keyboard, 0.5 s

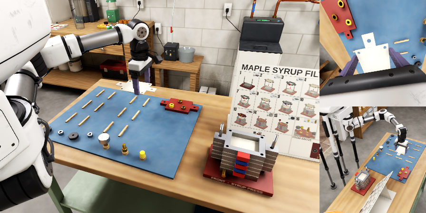R -85 415 752, -1 100 1, -37 0 -93, 89. Base. Camera 567, -2 57 82, 100 3 0

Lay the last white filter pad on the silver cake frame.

> d85 r25 s77 x8
